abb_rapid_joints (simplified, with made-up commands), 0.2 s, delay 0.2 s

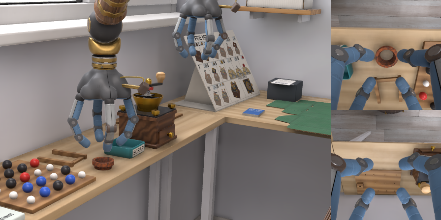R joints 52 57 -109 126 53 -95 39, 466 -109 249, 1 1 -100, 78 62 1, 69, tips 0 -44 179, 45 0 179, 0 44 179, -45 0 179. L joints 57 73 -130 94 65 -54 0, 572 342 72, 0 0 -100, -62 78 0, 64, tips 0 42 178, 42 0 178, 0 -42 179, -42 0 178. Torso joints 544. Camera 7 1529 461, 32 -92 -23, -94 -33 4
T_ROB_R: MoveAbsJ [52.1,57.5,-108.9,125.9,52.7,-94.8,39.0], v10, fine, tool0;
T_ROB_R: g_MoveTo 69.1;
T_ROB_R: Set_thumb [0.0,-44.3,179.1];
T_ROB_R: Set_index [45.0,-0.3,178.7];
T_ROB_R: Set_middle [0.0,44.4,179.2];
T_ROB_R: Set_ring [-45.0,-0.1,179.0];
T_ROB_L: MoveAbsJ [56.6,72.6,-129.5,93.9,65.0,-54.0,0.4], v10, fine, tool0;
T_ROB_L: g_MoveTo 63.8;
T_ROB_L: Set_thumb [0.0,41.6,178.4];
T_ROB_L: Set_index [41.7,-0.2,178.3];
T_ROB_L: Set_middle [0.3,-41.8,178.7];
T_ROB_L: Set_ring [-41.5,-0.2,178.5];
Set_torso [543.8];

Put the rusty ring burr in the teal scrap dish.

T_ROB_R: MoveAbsJ [61.2,60.1,-114.2,130.8,52.3,-93.3,36.5], v200, fine, tool0;
T_ROB_R: Set_thumb [0.0,-44.1,179.1];
T_ROB_R: Set_index [45.2,-0.3,178.6];
T_ROB_R: Set_middle [0.0,44.0,179.2];
T_ROB_R: Set_ring [-45.1,-0.1,179.0];
T_ROB_L: MoveAbsJ [56.5,72.6,-129.5,93.8,65.1,-54.0,0.3], v10, fine, tool0;
T_ROB_L: g_MoveTo 63.5;
T_ROB_L: Set_thumb [0.0,41.7,178.4];
T_ROB_L: Set_index [41.9,-0.2,178.2];
T_ROB_L: Set_middle [0.3,-41.2,178.7];
T_ROB_L: Set_ring [-41.7,-0.2,178.4];
